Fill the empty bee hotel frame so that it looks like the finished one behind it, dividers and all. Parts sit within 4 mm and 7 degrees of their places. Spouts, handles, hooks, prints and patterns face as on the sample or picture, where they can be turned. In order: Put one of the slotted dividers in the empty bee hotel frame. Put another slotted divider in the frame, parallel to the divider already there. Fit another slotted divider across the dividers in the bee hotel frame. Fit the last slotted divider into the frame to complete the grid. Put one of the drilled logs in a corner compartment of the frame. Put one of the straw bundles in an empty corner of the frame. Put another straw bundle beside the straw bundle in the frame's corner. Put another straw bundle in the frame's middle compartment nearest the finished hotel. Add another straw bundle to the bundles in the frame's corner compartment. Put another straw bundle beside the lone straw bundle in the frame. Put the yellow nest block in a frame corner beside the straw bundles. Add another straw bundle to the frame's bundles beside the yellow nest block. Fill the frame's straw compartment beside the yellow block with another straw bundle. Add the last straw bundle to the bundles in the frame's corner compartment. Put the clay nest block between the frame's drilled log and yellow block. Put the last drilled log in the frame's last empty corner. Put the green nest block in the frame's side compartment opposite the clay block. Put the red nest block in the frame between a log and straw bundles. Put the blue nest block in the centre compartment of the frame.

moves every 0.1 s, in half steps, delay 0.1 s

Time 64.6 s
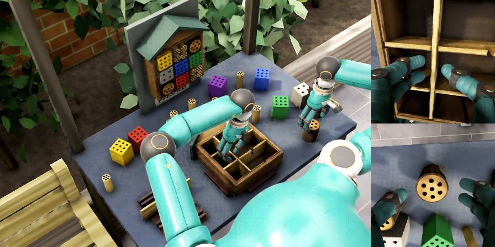C550 R594783486499600500420499440071t500455646i512543647m488543647e661726450 L524790460489599493579513560022t500520646i512481647m488481646e472728417

L500472500
L496470497500504500500
L489476494500510500500
L473488481500526500500
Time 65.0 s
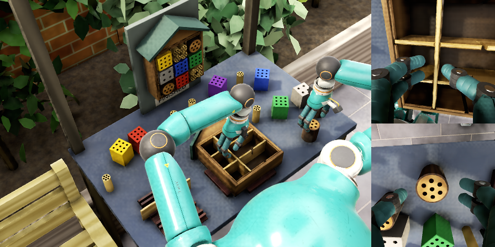C550 R594783486499600500420499440071t500455646i512543647m488543647e661726450 L523784459489599494580513558022t500520646i512481647m488481646e472725416

L455496468498544500500
L440500458498558500500
L433500452498566500500
L431500450500568502500
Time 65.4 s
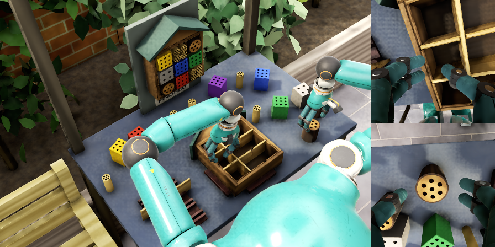C550 R594783486499600500420499440071t500455646i512543647m488543647e661726450 L513783452487599497596513526022t500520646i512481647m488481646e461724411

L429500450500570502500
L429500450498570502500
L429500450498568502500
L429500450498570502500e431504426
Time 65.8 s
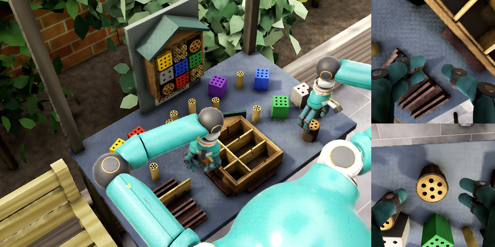C550 R594783486499600500420499440071t500455646i512543647m488543647e661726450 L497783441486599505595515474022t500520646i512481647m488481646e444725399

L431500452500570500500e435504416
L436500455500564500500e443506418
L444500460500556502500
L462500473500538502500
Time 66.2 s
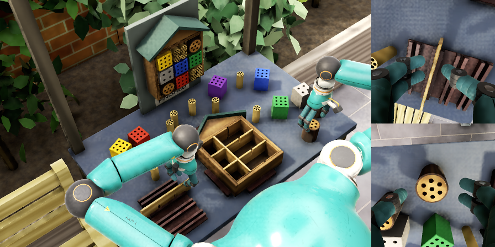C550 R594783486499600500420499440071t500455646i512543647m488543647e661726450 L482783430489599511571516431022t500520646i512481647m488481646e430727381

L480502485498520500500
L493500495498510500500
L498500500
hold
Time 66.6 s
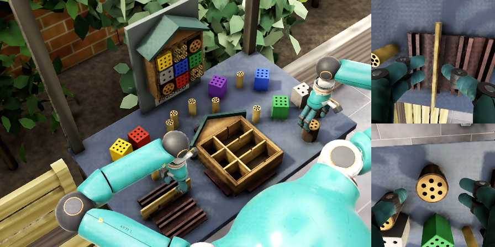C550 R594783486499600500420499440071t500455646i512543647m488543647e661726450 L478783427491599512559515421022t500520646i512481647m488481646e425728373

hold
L484504487t500495500i500505500m500504500
L469510477
L467518476t500495500i500505500
L473526481t500495500i500505500m500504500
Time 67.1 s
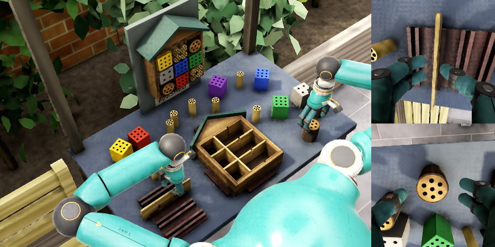C550 R594783486499600500420499440071t500455646i512543647m488543647e661726450 L475784425491599512560515421016t500517646i512484647m488484646e424728369

L486528490t500495500i500505500m500504500
L497524495t500495500i500505500m500504500
L500514500t500495500i500505500m500504500
L500508500t500499500i500501500m500504501
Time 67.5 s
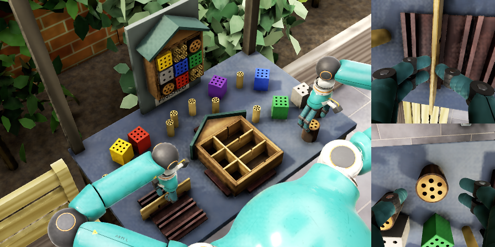C550 R594783486499600500420499440071t500455646i512543647m488543647e661726450 L471790422491599512560515421005t500511646i512490647m488488646e422732365

Lm500504500
Lt500494497i500506497m500503498
Lt500484492i500513494m500509495
Lt500476487i500518491m500515492
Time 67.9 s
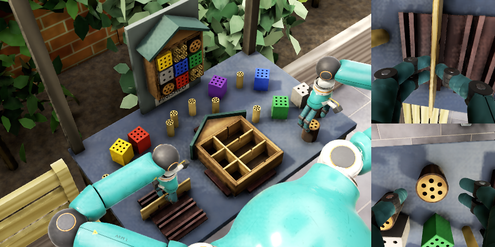C550 R594783486499600500420499440071t500455646i512543647m488543647e661726450 L471791422491599512560515421002t500510646i512491647m488490646e422732365

L500490500t500476487i500519491m500517492
L502478502
L507452507502496500500i500520491
L518430513500488500500e517456521
